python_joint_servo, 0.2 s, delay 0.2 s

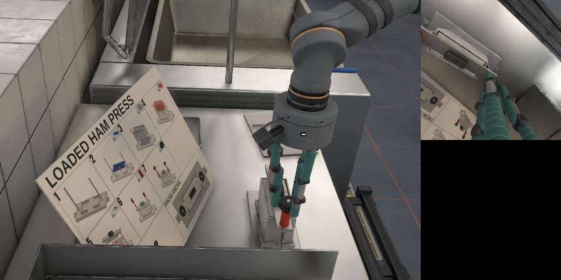R joints -18 -5 40 76 -19 74 103, 616 225 148, 1 3 -100, -98 21 -1, 31. Torso joints 796. Base. Camera 801 899 706, -5 -84 -54, -100 3 5
arm.servo_j([-0.305, -0.093, 0.694, 1.322, -0.340, 1.299, 1.803])
arm.gripper.move(0.031)
torso.move(0.796)
base.move(0.000, 0.000, 0.000)

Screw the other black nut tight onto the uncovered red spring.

arm.servo_j([-0.432, 0.063, 0.687, 1.336, -0.359, 1.280, 2.676])
arm.gripper.move(0.027)
